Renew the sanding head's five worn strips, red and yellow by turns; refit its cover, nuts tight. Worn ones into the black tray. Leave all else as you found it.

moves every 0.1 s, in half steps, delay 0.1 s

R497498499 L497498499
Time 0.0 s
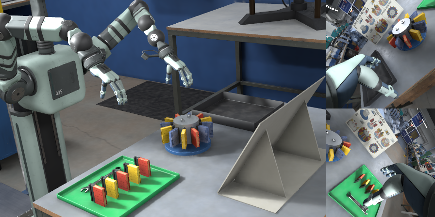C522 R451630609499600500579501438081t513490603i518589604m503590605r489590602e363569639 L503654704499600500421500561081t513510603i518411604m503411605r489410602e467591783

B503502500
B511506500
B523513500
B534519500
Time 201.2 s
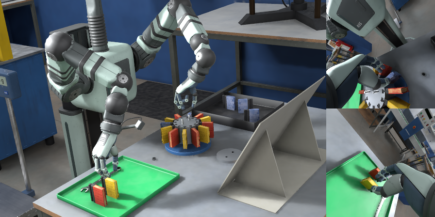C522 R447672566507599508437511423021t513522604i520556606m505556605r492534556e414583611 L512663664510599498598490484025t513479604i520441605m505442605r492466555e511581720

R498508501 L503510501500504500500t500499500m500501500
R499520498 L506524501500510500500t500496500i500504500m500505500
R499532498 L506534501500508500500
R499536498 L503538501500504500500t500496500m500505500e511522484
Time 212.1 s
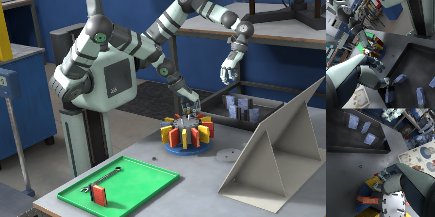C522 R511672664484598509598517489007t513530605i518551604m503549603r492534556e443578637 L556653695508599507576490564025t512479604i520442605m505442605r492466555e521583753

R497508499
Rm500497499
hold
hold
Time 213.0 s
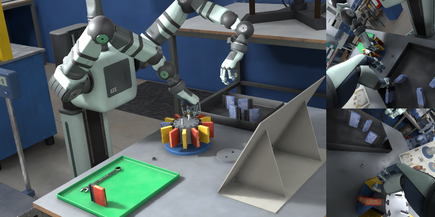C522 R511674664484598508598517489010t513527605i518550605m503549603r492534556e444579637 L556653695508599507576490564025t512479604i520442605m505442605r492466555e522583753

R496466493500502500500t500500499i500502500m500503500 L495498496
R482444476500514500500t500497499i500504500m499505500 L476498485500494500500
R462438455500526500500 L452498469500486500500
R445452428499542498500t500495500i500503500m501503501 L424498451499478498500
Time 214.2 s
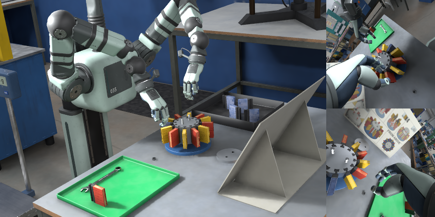C522 R483660622496599515557514419021t513522604i520556605m505556605r492534556e413570627 L513654664505599510540489591025t512479604i520442605m505442605r492466555e517578747

R431500399498558501500 L402516432498468501500
R432500401497556502500 L421530446498476501500
R432500401497556502500e486514478 L446540463498484501500e486510438
R435500402497558502500e489518476 L473534484e500514462
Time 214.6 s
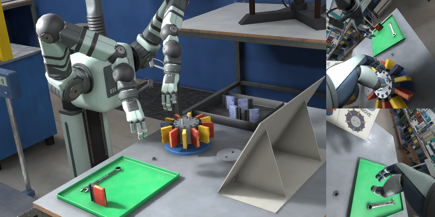C522 R467660600501599514518514403021t513522604i520556605m505556605r492534556e406571623 L493658650502599510520489597025t512479604i520442605m505442605r492466555e510575731

R435502402499558503500 L492522498500496500500e505510482
R433504403499558503500 L500508504e504506495
R431508404497558502500 Le502502499
R431514404498558504500
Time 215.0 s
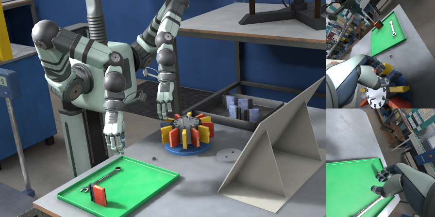C522 R453661578506599512475513404021t513522604i520556605m505556605r492534556e404575618 L490663648502599511516489598025t512479604i520442605m505442605r492466555e510577726

R436520408499554503500
R454534432499540503500
R471544459498526501500
R486536483
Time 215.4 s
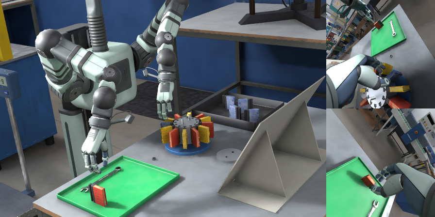C522 R440666559507599509441512420021t513522604i520556605m505556605r492534556e408582612 L490663647502599511516489598025t512479604i520442605m505442605r492466555e510577726

R496520498
R500508504498500501500
hold
hold
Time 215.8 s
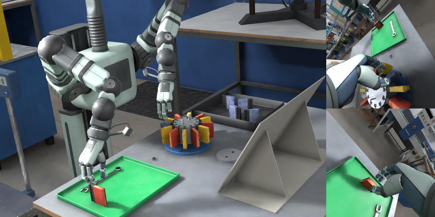C522 R438672556507599508437511423021t513522604i520556605m505556605r492534556e410585609 L490663648502599511516489598025t512479604i520442605m505442605r492466555e510577726

hold
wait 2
L499500503
R500496504
R502496506 L500502504
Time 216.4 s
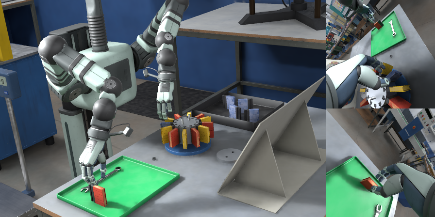C522 R439672556507599508437511423021t513522604i520556605m505556605r492534556e410585609 L490663648502599511516489598025t512479604i520442605m505442605r492466555e510577726

L502500506
hold
hold
hold
R496484498
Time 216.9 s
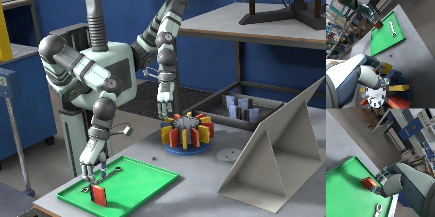C522 R439672557507599508437511423021t513522604i520556605m505556605r492534556e410585609 L490663648502599511516489598025t512479604i520442605m505442605r492466555e510577726

R494474494500502500500
R496488498
R498508501
R499516503
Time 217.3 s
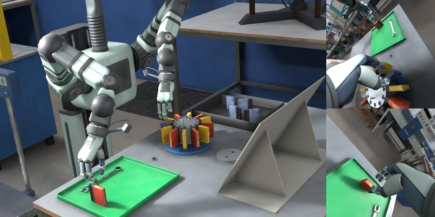C522 R438669556507599508436511424021t513522604i520556605m505556605r492534556e409584610 L490663648502599511516489598025t512479604i520442605m505442605r492466555e510577726

R499512503
hold
hold
hold
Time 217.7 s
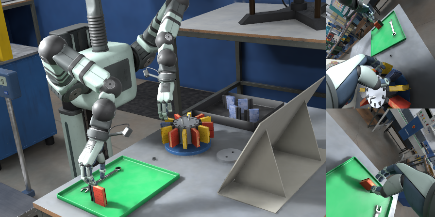C522 R438672556507599508436511424021t513522604i520556605m505556605r492534556e410585609 L490663648502599511516489598025t512479604i520442605m505442605r492466555e510577726

hold
hold
R500510500 L497510502500504500500t500498500i500502500m500503500
R500524500 L493522504500506500500t500497500i500503500m500505500
R501534502 L494534506
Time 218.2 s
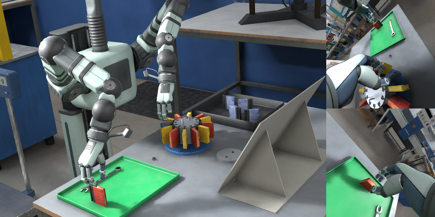C522 R438673555507599508436511424021t513522604i520556605m505556605r492534556e410585609 L490665648502599511517489598023t512478604i520443605m505443605r492466555e510577726

R499538503 L498538504498504501500t500497501i500503501m500505500
R499530503 L499532503t500497501i500503501m500505500
R499520503 L499522503500500500500t500497500i500504500m500505500
R499508503 Lt500495500i500506500m500505500
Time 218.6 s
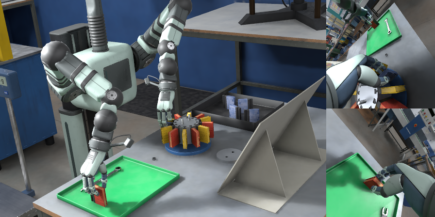C522 R438681555507599508436511424021t513522604i520556605m505556605r492534556e411589606 L489672648502599510520490597014t513475605i520447606m505449605r492466555e512580722

R499502503 Lt500495500i500506500m501500500
Lt500500499i500506500m500499500
Lt500501499i500506499
Rt501506500i498497500m499497500 L499500503t501493498i499504498m499505498
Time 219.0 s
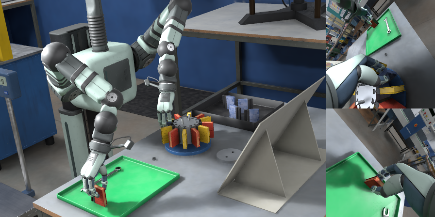C522 R438682555507599508436511424021t513522604i520556605m505556605r492534556e412590606 L489673648502599510519489598011t512474605i521452606m505449606r492466555e512581722

Rt500507500i499494499m499494498 Lt501486496i498505497m500508497r500500498
Rt500508499i499494498 Lt502482495i498507497m500508497
Rt501509498i500494498m499494497 Lt502484495r500500497
Rt501509498i499494498m499494497
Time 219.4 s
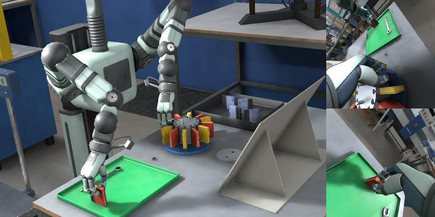C522 R438682555507599508436511424010t513528604i518551604m504551604r492534556e412590606 L489673648502599511519489598008t512472604i520452605m506451605r492466554e512581721

Rt501510498i499494498 Li498508497r500500498
Rt500511497m500494497 Lr500500498
Rt500512497
Lr500500498
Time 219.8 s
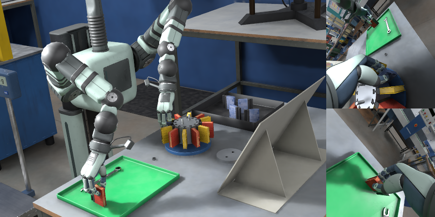C522 R438682555507599508436511424008t513529605i518550604m503549603r492534556e412590606 L489673648502599510519489598008t512472604i520452606m506451605r492466551e512581722

Rt500512496
Lm499508496r500499498
hold
hold
R499480503 L499492503r500499499
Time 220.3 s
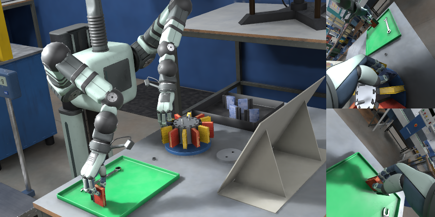C522 R438682555507599508436511424007t513530605i518550604m503549603r492534556e412590606 L489673648502599510519489598007t512472604i520452605m505451605r492465548e512581722

R498458504 L499482503
R498434504 L498468504499500498500
R500418507500498500500 L498458504498500497500
R506406517499484498500 L496452505498500494500
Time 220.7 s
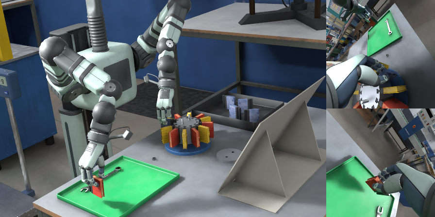C522 R438672555507599508436511424007t513530605i518550604m503549603r492534556e410586608 L489668648503599510519489598007t512472604i520452605m505451605r492464548e511579723

R514406534499464498500e460456538 L496448505
R527424561500434500500e438460540 L496444505500500496500
R540446581500410500500e424468537 L499444503
R547464591499400498500e418484528 L506454510
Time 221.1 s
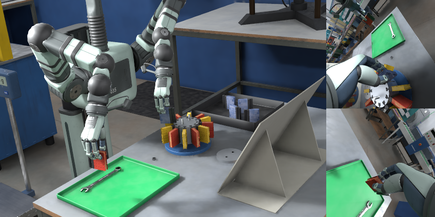C522 R443655565505599510467511406007t513530605i518550604m503549603r492534556e401576617 L488657649506599509519490598007t512472604i520452605m505451605r492464548e507574728

R549478592501398497500e413524489 L518466521
R549486592502396499500e417562456 L542474547
R549490592500394500500e438570447 L565480572501500502500
R549494595500394500500e465572449 L578486588
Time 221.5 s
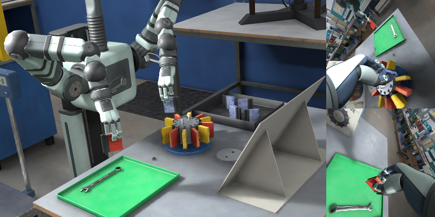C522 R453650584497599512542512410007t513530605i518550604m503549603r492534556e382580616 L495650655506599509519490598007t512472604i520452605m505451605r492464548e507572737

R551496598501394502500e490570447 L581492593501500502500
R548498597501394502500e511566450 L578496592501500502500
R548498593501394502500e527540464 L576498589501500502500
R548500593501392502500e543508482 L576500589501500502500
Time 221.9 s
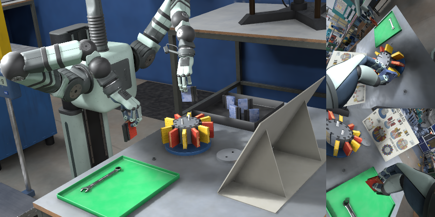C522 R464650604489599506594513467007t513530605i518550604m503549603r492534556e379595606 L512649675504599509519490598007t512472604i520452605m505451605r492464548e514576759

R548500597502392503500 L577502591501500502500e522552583
R549502599502394503500 L576516589e532572577
R551504598500394504500 L576532585501500502500e534580564
R550506596499392503500 L566554574e527574549
